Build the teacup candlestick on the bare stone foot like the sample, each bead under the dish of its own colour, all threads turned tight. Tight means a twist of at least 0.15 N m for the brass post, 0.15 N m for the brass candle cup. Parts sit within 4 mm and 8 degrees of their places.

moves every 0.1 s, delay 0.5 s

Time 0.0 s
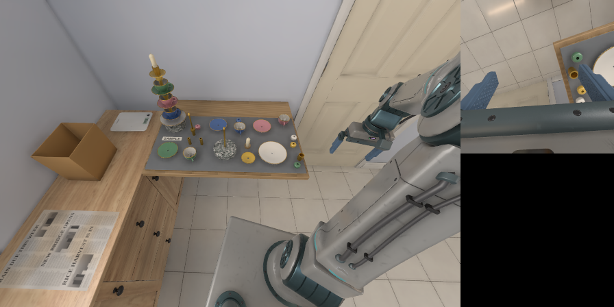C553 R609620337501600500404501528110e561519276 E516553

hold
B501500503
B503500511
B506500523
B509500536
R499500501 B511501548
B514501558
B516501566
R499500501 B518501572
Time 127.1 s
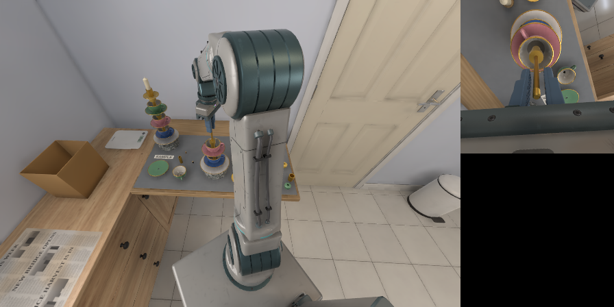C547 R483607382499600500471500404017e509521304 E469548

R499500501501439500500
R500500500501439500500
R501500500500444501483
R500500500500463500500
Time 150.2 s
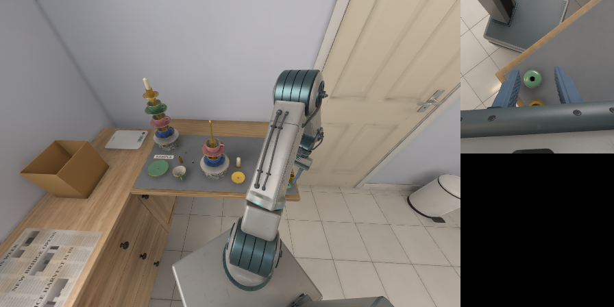C547 R570663356471586459418500558046e543549343 E469548

R500510500
R499519499
R499524499
R500520499
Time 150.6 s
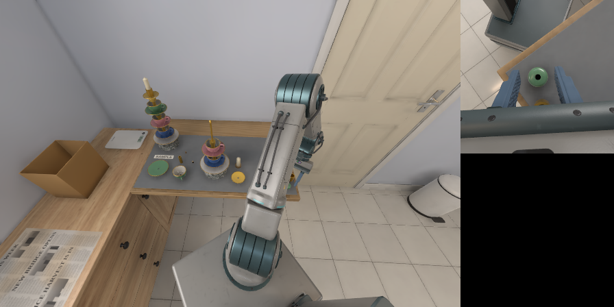C547 R571666356472587459418500557046e544549343 E469548

R500512500
hold
R500500500
R500500500500500500476
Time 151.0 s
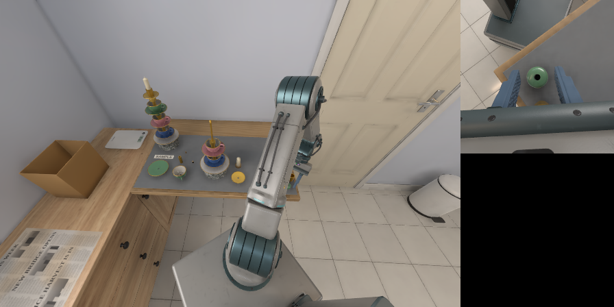C547 R571672356472587459418500557046e545553345 E469548

hold
R500500500
hold
R500500500500500500492
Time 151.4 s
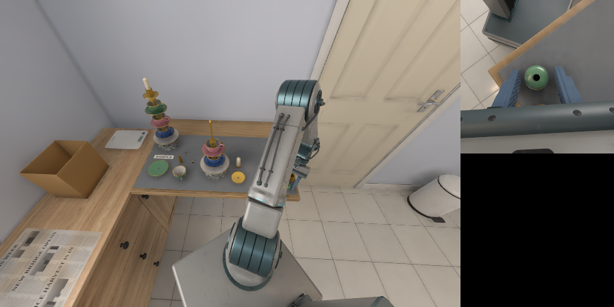C547 R571675356472587459418500557046e546555347 E469548

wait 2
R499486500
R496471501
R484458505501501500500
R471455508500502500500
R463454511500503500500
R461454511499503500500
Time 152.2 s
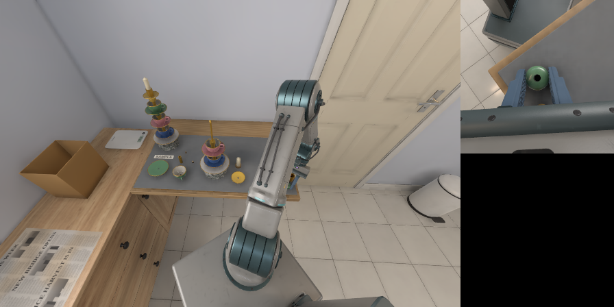C547 R571675356472587459418500557029e546555347 E469548

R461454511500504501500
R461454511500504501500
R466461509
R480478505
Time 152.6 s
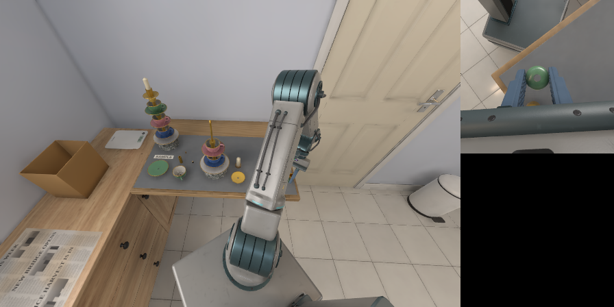C547 R565661358471587460419500558030e539545341 E469548

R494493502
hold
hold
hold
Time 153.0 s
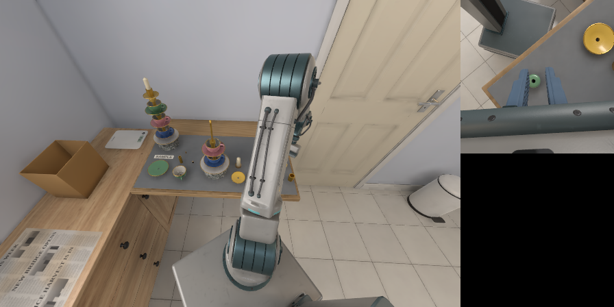C547 R550642362470587462422500562022e529535331 E469548

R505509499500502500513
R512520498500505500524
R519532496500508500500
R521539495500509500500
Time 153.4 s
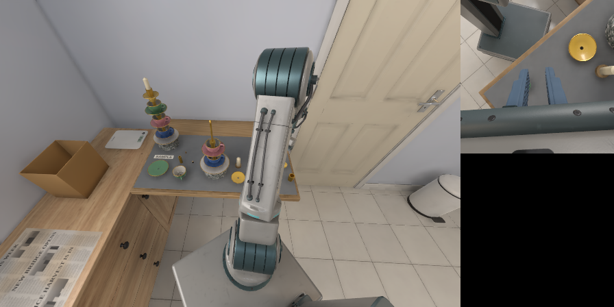C547 R545637363469587462422500563022e526532327 E469548

R520539495500508500500
R515535496500507500500
R510530498
R505527499
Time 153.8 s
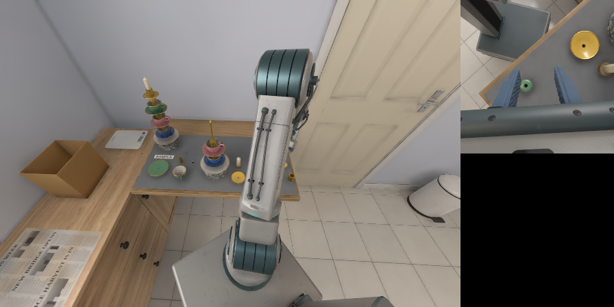C547 R547640363468587463424500565046e528534329 E469548

R501524500
R500520500
R500512499
hold
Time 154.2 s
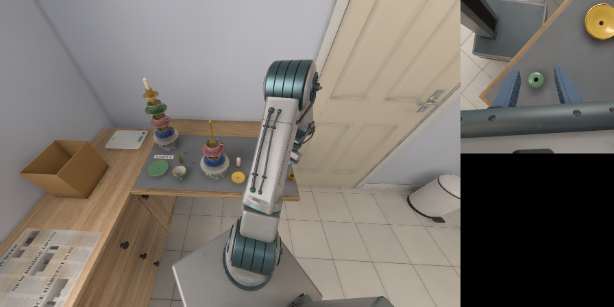C547 R554655361463587466432500573046e535541337 E469548

R500500500
hold
hold
R499509500499501500500
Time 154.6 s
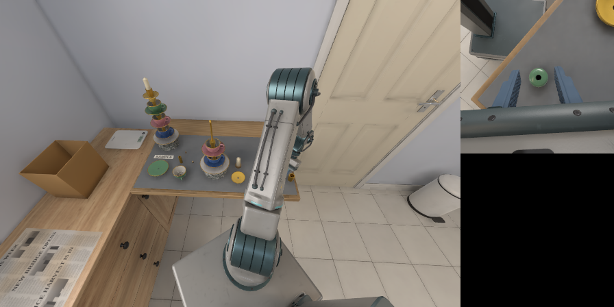C547 R555665361463587467433500574046e538546342 E469548

R499519500
R499524501
R500520501500500499500
R500511500
hold
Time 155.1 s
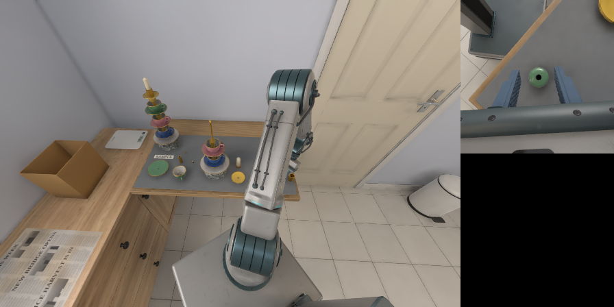C547 R556666361463587467433500574046e538548343 E469548

hold
R500500500500500500476
hold
hold
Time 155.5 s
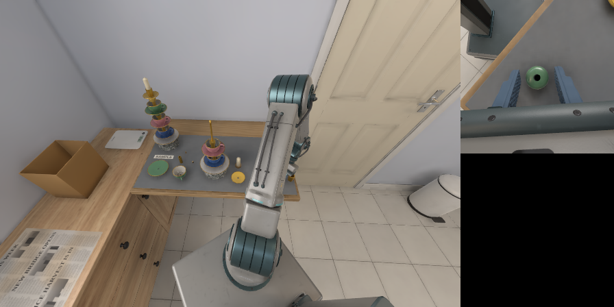C547 R555674361463587466433501575046e540552347 E469548

hold
hold
hold
R499486500
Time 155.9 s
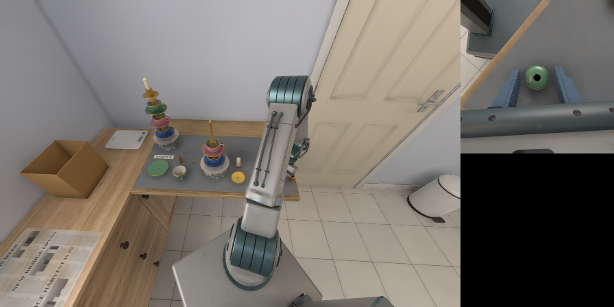C547 R555675361463587466433501575038e540552347 E469548

R496471501
R485457504
R474452506
R467450509500500501500
R466450510
R465451510
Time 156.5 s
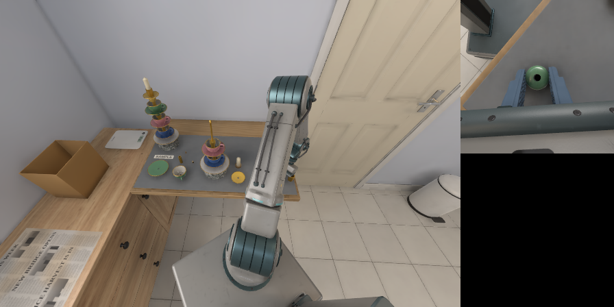C547 R555674361463587466433501575030e539552346 E469548

R465451510
R464451509
R464451510
R463452510
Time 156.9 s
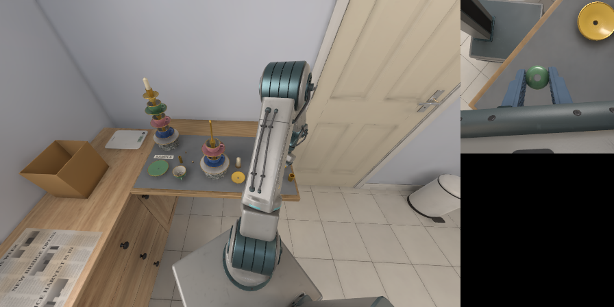C547 R547655364464587467433501575030e531540337 E469548

R462454511500500501500
R460456511
R458457512
R455459512
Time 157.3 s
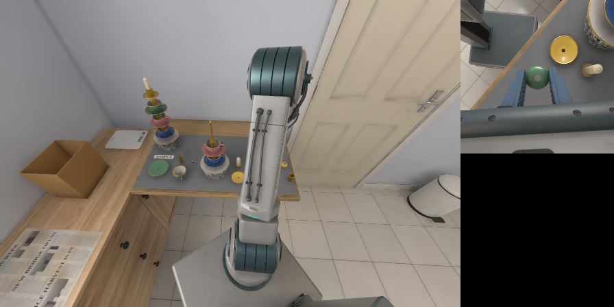C547 R533636367463587467433500575030e523531326 E469548

R454461512
R453464512
R453465513
R454466513
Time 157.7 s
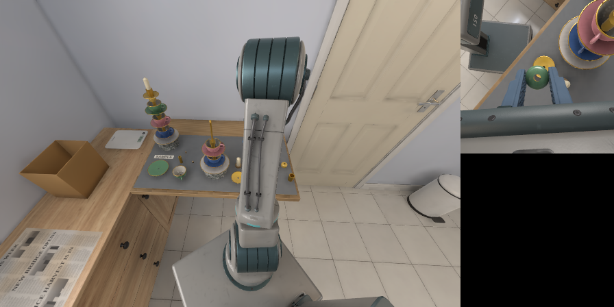C547 R518617372463587467433500575030e517526317 E469548

R458471511
R470486508
R483502504
R494507502
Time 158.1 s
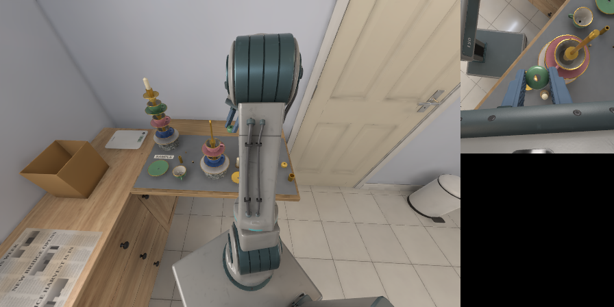C547 R500601377463587467434500575030e513524313 E469548

hold
hold
hold
hold
